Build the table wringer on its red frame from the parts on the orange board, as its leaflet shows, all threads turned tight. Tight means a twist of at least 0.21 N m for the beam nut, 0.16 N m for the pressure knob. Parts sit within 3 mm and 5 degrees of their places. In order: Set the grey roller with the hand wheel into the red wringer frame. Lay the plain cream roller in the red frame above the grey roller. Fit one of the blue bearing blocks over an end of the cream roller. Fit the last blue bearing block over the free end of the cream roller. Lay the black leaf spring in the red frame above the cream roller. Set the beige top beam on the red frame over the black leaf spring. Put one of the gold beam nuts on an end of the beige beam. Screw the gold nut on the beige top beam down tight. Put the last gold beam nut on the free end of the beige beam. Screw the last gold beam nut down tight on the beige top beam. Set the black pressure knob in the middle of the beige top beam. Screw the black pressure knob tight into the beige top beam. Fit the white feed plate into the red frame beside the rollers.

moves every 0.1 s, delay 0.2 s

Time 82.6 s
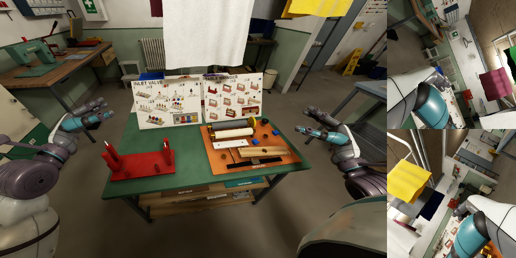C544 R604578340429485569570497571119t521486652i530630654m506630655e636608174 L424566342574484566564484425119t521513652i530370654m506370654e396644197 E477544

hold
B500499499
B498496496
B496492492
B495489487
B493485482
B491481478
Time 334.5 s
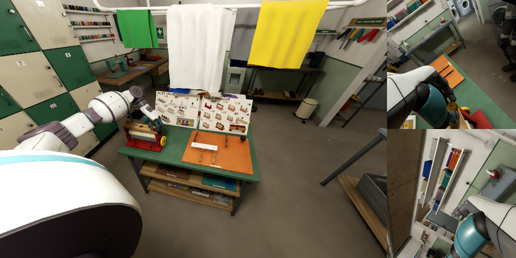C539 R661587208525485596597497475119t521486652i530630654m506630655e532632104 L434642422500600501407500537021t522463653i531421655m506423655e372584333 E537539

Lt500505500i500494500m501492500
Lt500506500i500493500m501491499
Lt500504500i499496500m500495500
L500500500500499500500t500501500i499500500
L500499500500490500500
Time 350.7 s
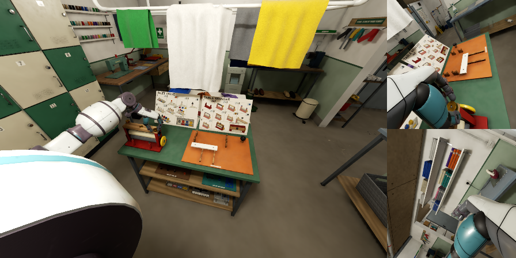C539 R661587208525485596597497475119t521486652i530630654m506630655e532632104 L434642422500600500405500469028t525466652i531417654m505418654e364598315 E537539

L501485500t498504500i500497500m501495500
L504472500501500499500t499507500i500494500m500492500
L520470500506499497500t499510500i500490500m500490500
L537480500511498496500i500493500
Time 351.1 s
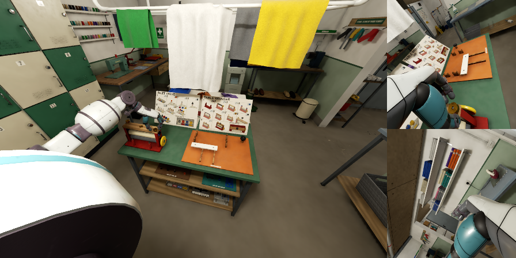C539 R661587208525485596597497475119t521486652i530630654m506630655e532632104 L435638422500600501405500469039t522471653i530412654m506412654e364597315 E537539

L550491501514498495500i500497500
L554499502515498494500
L555505502514498493500
L555508502513498493500
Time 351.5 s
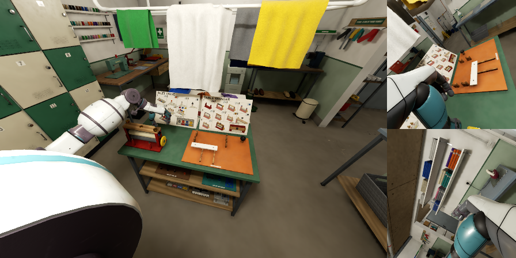C539 R661587208525485596597497475119t521486652i530630654m506630655e532632104 L450631423505599516406510467056t521480653i530404654m506404654e365599315 E537539

L556509502513498494500
L556510502512498495500
L556511502508498495500
L556511503505498496500e535527510
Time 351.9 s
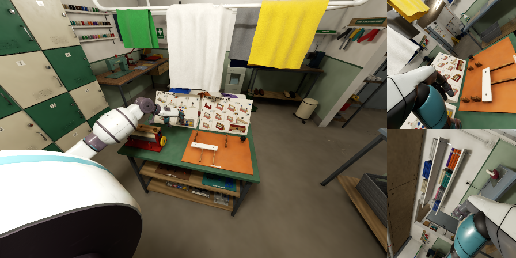C539 R661587208525485596597497475119t521486652i530630654m506630655e532632104 L477634424513593535409525467056t521480653i530404654m506404654e374612315 E537539

L556512504e540526514
L557512504501498499500
L556513504500498499500
L556512504501498498500
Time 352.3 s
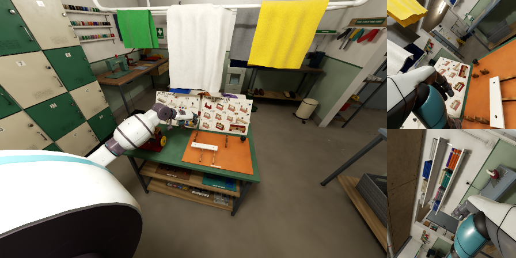C539 R661587208525485596597497475119t521486652i530630654m506630655e532633104 L500639426515591539411529466056t521480653i530404654m506404654e390622321 E537539

L556513504501498499500
L556513504500498499500
L556513504500498499500e553519507
L556514504500498499500e554518505
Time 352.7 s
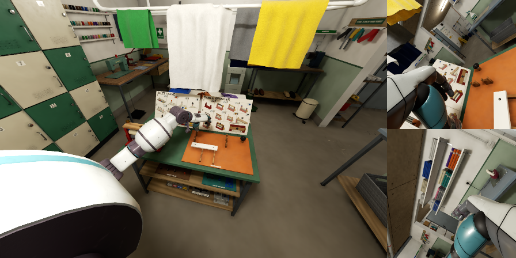C539 R661587208525485596597497475119t521486652i530630654m506630655e532633104 L520643428515591540412530464056t521480653i530404654m506404654e404628325 E537539

L556514504500498499500
L556514504500498499500
L556513504498498500500
L556513505494498502500
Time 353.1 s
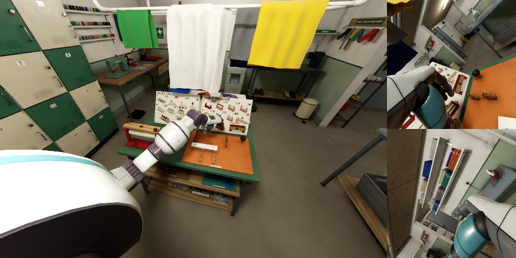C539 R661587208525485596597497475119t521486652i530630654m506630655e532633105 L545649430515591539414531460056t521480653i530404654m506404654e431636329 E537539

L557513506491498503500
L557514506489498504500
L557514505488498504500
L556513506487498505500
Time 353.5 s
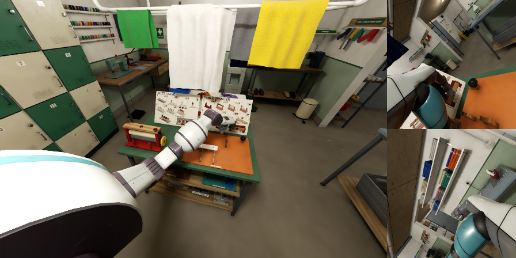C539 R661587209525485596597497475119t521486652i530630654m506630655e532633105 L568655432511595528414523455056t521480653i530404654m506404654e456633335 E537539

L555513506486497505500
L554513506486498505500
L545511504489498504500
L534508503492499504500
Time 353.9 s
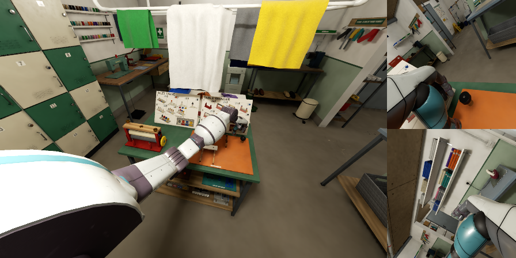C539 R661587209525485596597497475119t521486652i530630654m506630655e532633105 L588660433504599511414509449056t521480653i530404654m506404654e477625340 E537539

L518505501496499502500
hold
hold
hold
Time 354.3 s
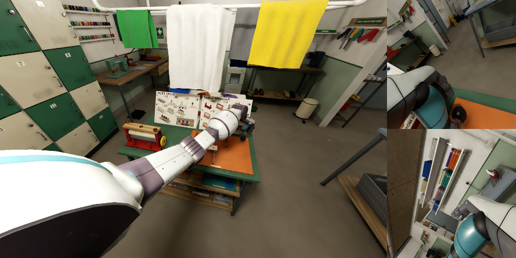C539 R661587209525485596597497475119t521486652i530630654m506630655e532633104 L600663434500600501415500448056t521480653i530404654m506404654e496612343 E537539

L501500500500500500500
L501501500
L501505501
L500513502
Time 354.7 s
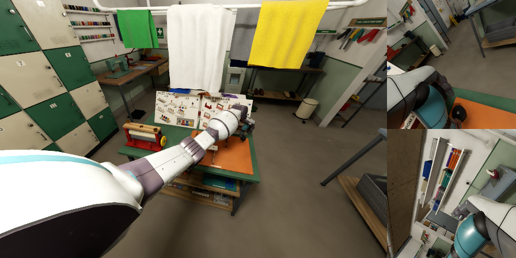C539 R661587208525485596597497475119t521486652i530630654m506630655e532632104 L600663434500600501415500448056t521480653i530404654m506404654e496612343 E537539

L500521502
L501525501
L501524501t500495500i500503500m500503500
L501521500500500500500t500492500i500507500m500507500
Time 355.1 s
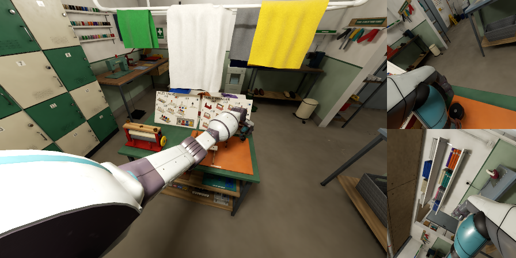C539 R661587208525485596597497475119t521486652i530630654m506630655e532632104 L600669435500600501415500448056t521480653i530404654m506404654e497612343 E537539

L500514501t500489500i500510500m500510500
L499507500t500490500i500511500m500511500
Lt500497500i500501500m500501500
Lt501488497i500506499m500502499
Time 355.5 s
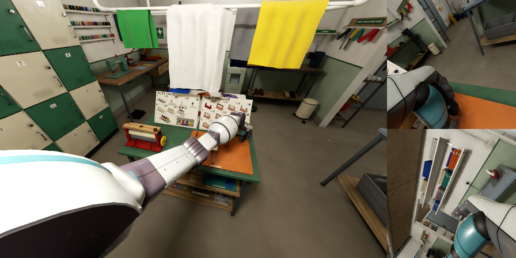C539 R661587208525485596597497475119t521486652i530630654m506630655e532632104 L600676435500600500415500448040t521471653i530412654m506412654e500611342 E537539

Lt502475492i500513496m500506497
Lt503468489i499520494m500511496
Lt503471490i499520494
Lt503470490i499522494m501513496
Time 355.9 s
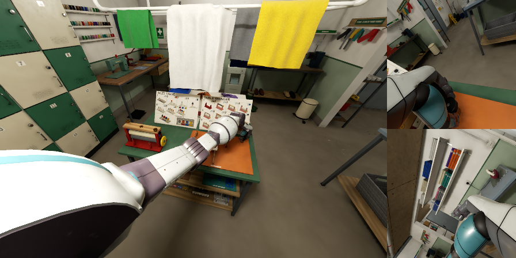C539 R661587208525485596597497475119t521486652i530630654m506630655e532632104 L600677435500600501415500448032t522466652i530414654m506413654e499612341 E537539

hold
Lm501512497
Lt502471491i499519495m500510497
L501492500t502474492i499517495m500509497
